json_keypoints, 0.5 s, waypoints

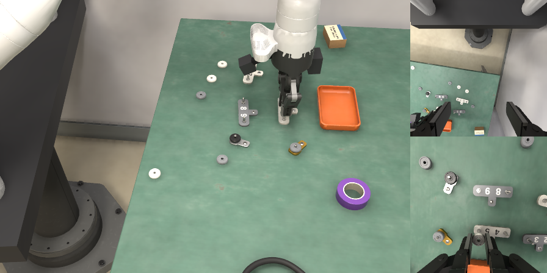R 706 -260 57, 0 0 -100, 0 100 0, 21. L 460 0 323, 0 0 -100, 0 100 0, 85. Camera 543 -953 730, 0 67 -74, 100 -3 -3
{"right": {"points": [705.9, -259.7, 177.3, 705.9, -280.4, 57.4, 706.0, -239.0, 57.3]}, "left": {"points": [459.8, 0.6, 443.2, 459.9, 53.2, 323.1, 460.0, -52.2, 323.3]}}

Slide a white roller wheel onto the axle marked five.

{"right": {"points": [705.6, -258.6, 162.6, 706.0, -274.5, 42.6, 706.1, -242.8, 42.6]}, "left": {"points": [459.7, 0.5, 443.1, 459.8, 53.1, 323.1, 459.9, -52.3, 323.2]}}
